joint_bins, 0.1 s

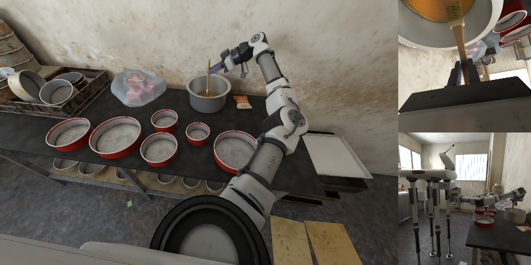R joints 37 90 -70 53 128 -82 117, 918 47 995, 11 81 -58, -99 14 1, 16. Torso joints 538. Base. Head 8 50. Camera 246 11 1325, 64 9 -77, 14 -99 0

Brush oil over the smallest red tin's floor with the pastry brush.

123 135 131 117 132 116 124 0 129 128 128 128 128 128
